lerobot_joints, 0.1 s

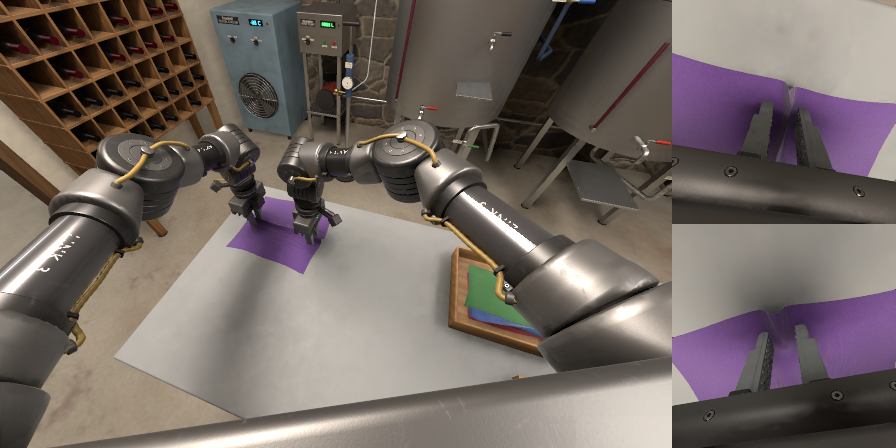R joints 86 -11 -115 53 -68 12 94, 577 10 13, 0 0 -100, -89 45 0, 24. L joints 87 2 -128 39 -62 26 18, 670 187 13, 1 1 -100, 89 -45 0, 23. Torso joints 777. Base. Camera 123 -9 618, 63 -7 -77, -12 -99 0
{"right_j1.pos": 86.4, "right_j2.pos": -10.6, "right_j3.pos": -115.3, "right_j4.pos": 53.1, "right_j5.pos": -67.7, "right_j6.pos": 11.6, "right_j7.pos": 93.7, "right_grip.pos": 22, "left_j1.pos": 87.1, "left_j2.pos": 2.1, "left_j3.pos": -127.7, "left_j4.pos": 39.0, "left_j5.pos": -61.9, "left_j6.pos": 25.9, "left_j7.pos": 17.6, "left_grip.pos": 21, "t1.pos": 777.3, "forward.pos": 0.0, "left.pos": 0.0, "turn_left.pos": 0.0}

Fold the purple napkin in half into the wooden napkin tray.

{"right_j1.pos": 85.9, "right_j2.pos": -10.9, "right_j3.pos": -115.8, "right_j4.pos": 52.1, "right_j5.pos": -67.3, "right_j6.pos": 11.8, "right_j7.pos": 93.2, "right_grip.pos": 14, "left_j1.pos": 86.4, "left_j2.pos": 1.4, "left_j3.pos": -128.6, "left_j4.pos": 37.3, "left_j5.pos": -61.4, "left_j6.pos": 26.8, "left_j7.pos": 17.3, "left_grip.pos": 14, "t1.pos": 776.6, "forward.pos": -0.1, "left.pos": 0.0, "turn_left.pos": 0.0}
